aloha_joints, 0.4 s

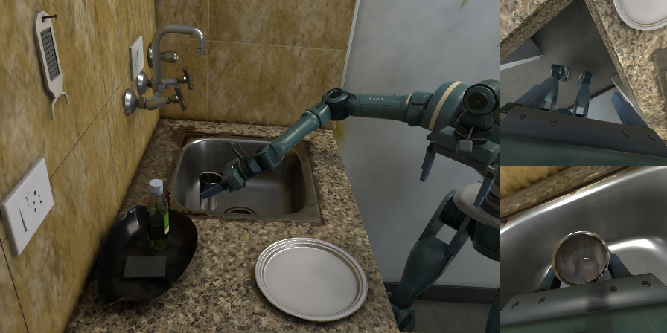R joints 40 76 -61 75 -156 39 -93, 516 -676 799, 58 -58 -58, -74 -67 -8, 67. L joints 113 4 -82 92 -66 98 -89, 347 -64 1059, 0 0 -100, 0 -100 0, 110. Torso joints 320. Camera 1224 161 1554, -62 -58 -52, -71 70 7
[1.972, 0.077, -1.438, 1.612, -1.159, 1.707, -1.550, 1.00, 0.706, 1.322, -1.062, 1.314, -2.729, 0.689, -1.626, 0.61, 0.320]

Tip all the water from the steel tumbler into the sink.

[1.971, 0.077, -1.437, 1.614, -1.160, 1.707, -1.549, 1.00, 0.683, 1.434, -0.945, 1.621, -2.752, 0.918, -1.119, 0.52, 0.320]
